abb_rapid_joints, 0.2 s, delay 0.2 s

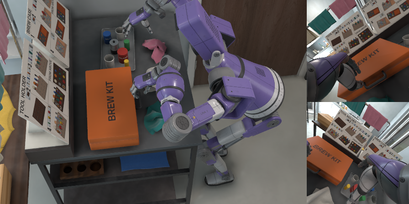R joints 160 54 -71 118 -85 105 -116, 441 -179 1089, 0 0 -100, 100 0 0, 96, tips 15 -12 123, 21 106 124, 4 106 125, -13 107 122. L joints 146 38 -80 134 72 -99 93, 459 61 960, 12 0 -99, -99 0 -12, 23, tips 15 -28 124, 21 -65 125, 4 -66 125, -12 -66 122. Torso joints 248. Base. Camera 523 1233 2507, -6 -58 -81, -99 12 -2
T_ROB_R: MoveAbsJ [159.9,54.5,-71.0,118.1,-84.8,104.9,-116.2], vmax, fine, tool0;
T_ROB_R: g_MoveTo 96.0;
T_ROB_R: Set_thumb [14.9,-12.0,123.1];
T_ROB_R: Set_index [21.1,105.6,124.2];
T_ROB_R: Set_middle [3.9,106.3,125.3];
T_ROB_R: Set_ring [-12.6,106.7,121.6];
T_ROB_L: MoveAbsJ [145.9,38.1,-80.2,133.7,71.6,-99.1,92.5], vmax, fine, tool0;
T_ROB_L: g_MoveTo 22.9;
T_ROB_L: Set_thumb [14.7,-27.8,124.3];
T_ROB_L: Set_index [20.9,-65.4,125.4];
T_ROB_L: Set_middle [4.1,-65.9,125.5];
T_ROB_L: Set_ring [-12.4,-66.4,121.6];
Set_torso [247.7];
Set_base [0.0,0.0,0.0];

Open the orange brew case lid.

T_ROB_L: MoveAbsJ [143.8,33.0,-83.0,133.7,66.1,-99.8,97.2], vmax, fine, tool0;
T_ROB_L: Set_thumb [14.8,-27.5,124.9];
T_ROB_L: Set_index [20.9,-65.3,125.4];
T_ROB_L: Set_middle [4.1,-65.5,125.7];
T_ROB_L: Set_ring [-12.4,-66.3,121.7];
Set_base [-0.3,-0.2,0.0];
